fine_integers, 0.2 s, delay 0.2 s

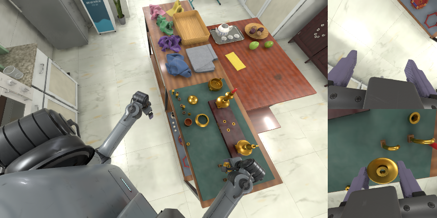R 438 -256 175, 0 0 -100, -51 -86 0, 56. L 317 337 164, 0 0 -100, 0 -100 0, 94. Base. Camera 199 40 977, 25 26 -93, 72 -70 0
43806,-25592,17531,30304,-8241,-50,5622,31734,33744,16441,-31413,-3,-6,9400,0,0,0

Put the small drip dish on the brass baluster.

51766,-27058,23663,30297,-8238,-31,4622,31782,33751,16457,-31416,-2,0,9400,13,-7,-1
